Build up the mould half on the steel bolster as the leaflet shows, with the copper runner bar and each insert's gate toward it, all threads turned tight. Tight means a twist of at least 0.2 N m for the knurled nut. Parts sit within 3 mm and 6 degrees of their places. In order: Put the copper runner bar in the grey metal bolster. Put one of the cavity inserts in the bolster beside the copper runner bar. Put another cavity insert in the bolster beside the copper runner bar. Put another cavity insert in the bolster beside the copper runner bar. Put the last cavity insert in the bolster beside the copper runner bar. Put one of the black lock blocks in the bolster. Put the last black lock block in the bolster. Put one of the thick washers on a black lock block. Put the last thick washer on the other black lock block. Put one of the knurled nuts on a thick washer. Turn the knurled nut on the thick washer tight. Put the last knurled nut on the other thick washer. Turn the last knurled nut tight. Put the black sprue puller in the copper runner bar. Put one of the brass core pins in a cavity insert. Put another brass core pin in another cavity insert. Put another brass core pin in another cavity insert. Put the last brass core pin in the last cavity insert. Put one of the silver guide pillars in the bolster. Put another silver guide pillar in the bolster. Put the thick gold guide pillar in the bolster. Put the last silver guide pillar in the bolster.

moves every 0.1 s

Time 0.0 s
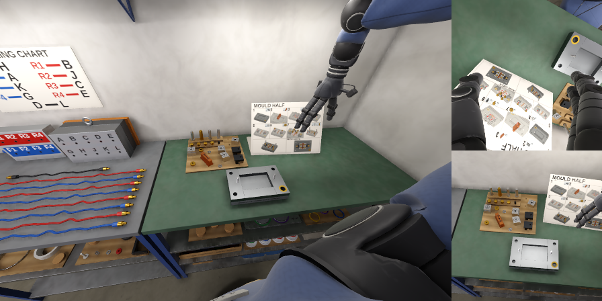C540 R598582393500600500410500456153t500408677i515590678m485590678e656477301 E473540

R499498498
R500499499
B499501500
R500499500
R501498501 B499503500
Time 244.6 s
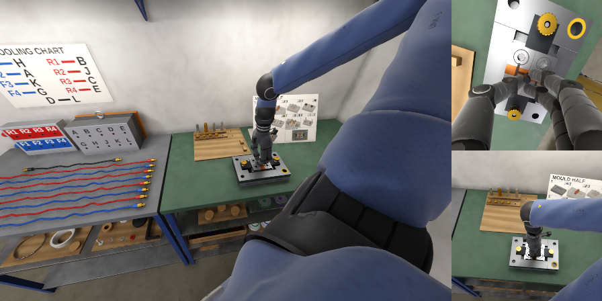C541 R543633387505600499541497409000t500486677i515513679m485504676e619480356 E456540

R500490498
R499488498
R497489497
R496492496
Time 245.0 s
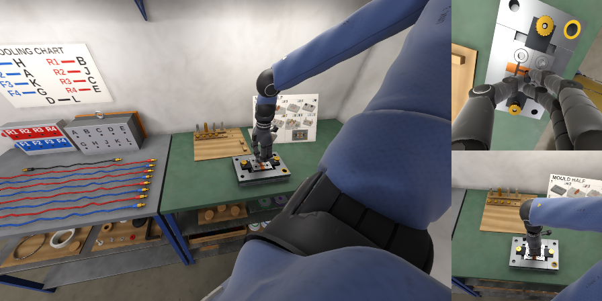C541 R543629387505600498541496409000t500487676i515513679m485503675e619477354 E456540

R497495496
hold
hold
hold
R501500500502501502500e506502496
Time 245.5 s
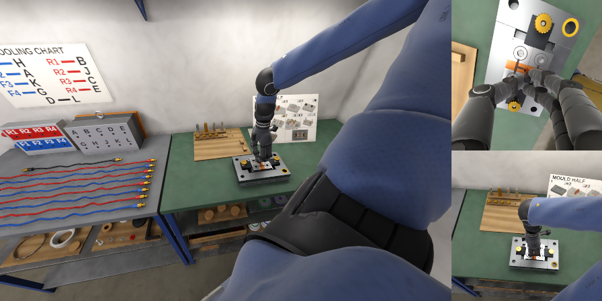C541 R542628386505600498541496409000t500487676i515513679m485503675e619477354 E456540

R502501500503501503500e512504492
R504501500t500506498m500501501
R504502500501500501500t500503499i500491496m500503501
R501504500t500502499i500492497m500503502
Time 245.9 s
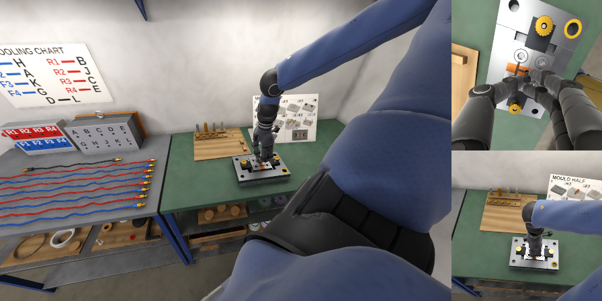C541 R544629387502600501540500408000t500486677i515513679m485504676e622477351 E456540

R499504499m500503501
R499504498
R500503498t500504499
hold
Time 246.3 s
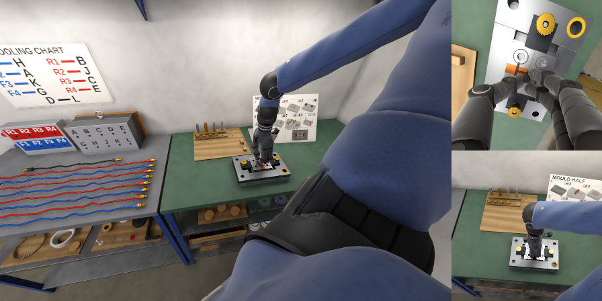C541 R543632387502600501540500408002t500485677i515512678m485507677e622479353 E456540

R500499499
hold
hold
R500502499
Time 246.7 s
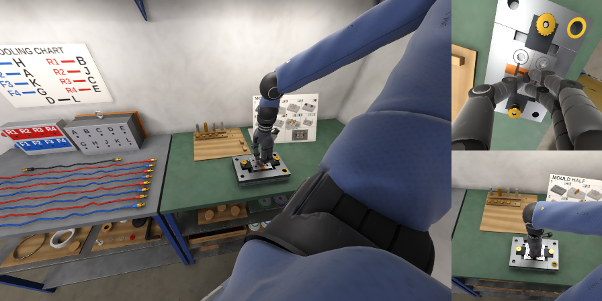C541 R543632387502600501540500409002t500485677i515512679m485507677e622479353 E456540

R500505499
hold
hold
R500498498t500505498i500491496m500498499
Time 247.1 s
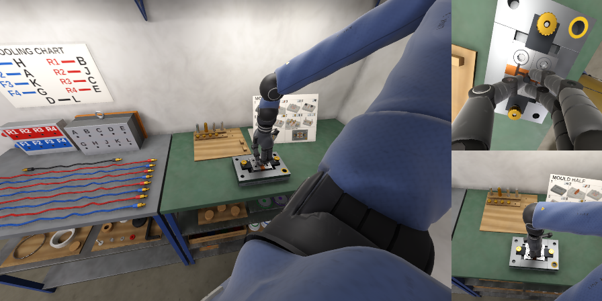C541 R544633387502600501540500408002t500486677i515513679m485507677e622480354 E456540

R500494498t500506498i500490496
R499490498t500507497m500497499
R499487498i500490496
R497489497m500499500
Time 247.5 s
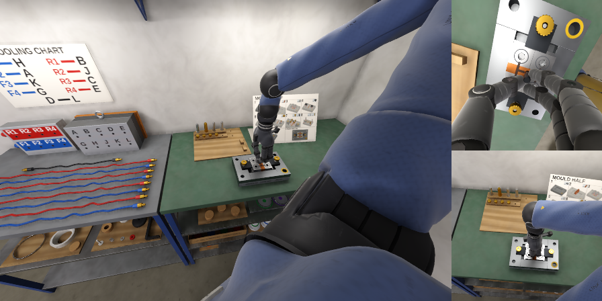C541 R543629387502600501540500408000t500486676i515512678m485504676e622478352 E456540

R496492496t500506498
R496496497
hold
Rt500505498i500491496m500501500
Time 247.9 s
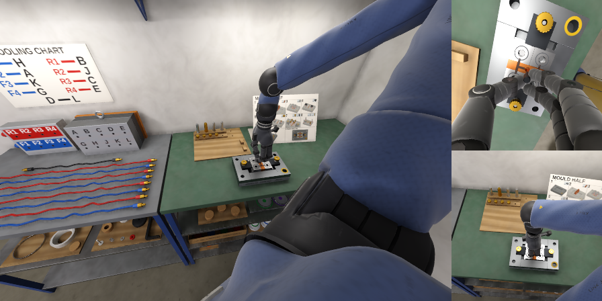C541 R542628386502600501540500408000t500486677i515512678m485504676e622477351 E456540

R500498498t500503499i500492497m500502501
hold
R502499499501500501500m500502501
R505501499501499502500
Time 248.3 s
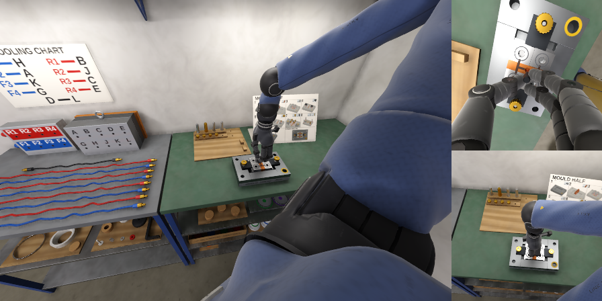C541 R542628386502600501540501409001t500485677i515512678m485506677e623477351 E456540

R505502499
R504502500
R501503500
R499503498
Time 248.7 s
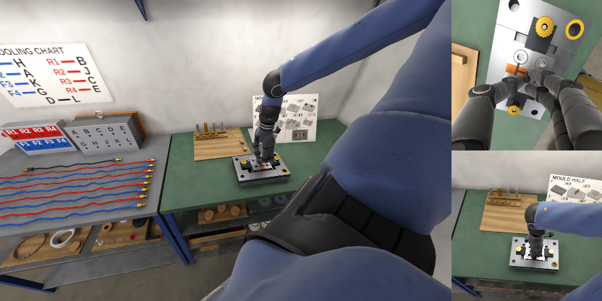C541 R544630387500600502541501409002t500485677i515512678m485507677e624479350 E456540

R499503498
R500504498t500505498m500499500
R500503499t500506498i500492497m500499499
Rt500507497i500491497m500498499
